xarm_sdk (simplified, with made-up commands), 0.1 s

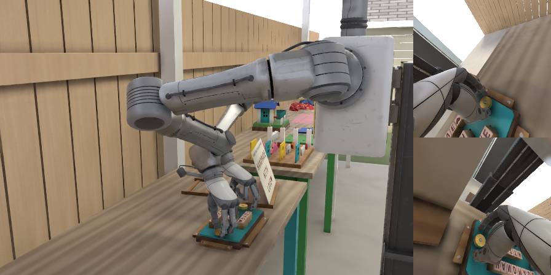R 379 -108 44, 0 0 -100, -98 19 0, 47, tips 13 19 134, 26 82 135, 7 82 135, -11 44 71. L 375 103 42, 0 -1 -100, 85 -53 0, 22, tips 15 -27 135, 26 -68 136, 7 -64 133, -11 -47 60. Base. Camera -23 1091 543, 40 -89 -21, -91 -41 -1
right.set_servo_cartesian([379.1, -107.5, 44.4, -179.9, 0.1, -101.2])
right.set_gripper_position(385)
right.move_thumb(13.4, 19.2, 134.0)
right.move_index(25.8, 82.5, 135.5)
right.move_middle(6.8, 82.4, 135.5)
right.move_ring(-10.8, 43.7, 71.4)
left.set_servo_cartesian([374.8, 102.9, 42.2, 179.8, 0.3, 58.3])
left.set_gripper_position(184)
left.move_thumb(14.7, -27.4, 134.5)
left.move_index(26.5, -68.3, 135.6)
left.move_middle(6.8, -63.8, 133.5)
left.move_ring(-10.7, -46.9, 60.1)
base.move(0.0, 0.0, 0.0)

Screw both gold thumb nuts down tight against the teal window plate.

right.set_servo_cartesian([379.2, -107.6, 75.6, -179.9, 0.1, -101.2])
right.set_gripper_position(386)
right.move_thumb(13.5, 18.6, 134.0)
right.move_index(25.8, 82.5, 135.4)
right.move_middle(6.9, 81.7, 135.6)
right.move_ring(-10.8, 43.7, 71.5)
left.set_servo_cartesian([377.5, 103.8, 47.6, 179.9, 0.2, 58.0])
left.set_gripper_position(182)
left.move_thumb(14.7, -28.4, 133.5)
left.move_index(26.4, -68.7, 136.0)
left.move_middle(6.8, -65.8, 133.5)
left.move_ring(-10.7, -46.3, 60.4)
base.move(0.2, 0.0, 0.0)
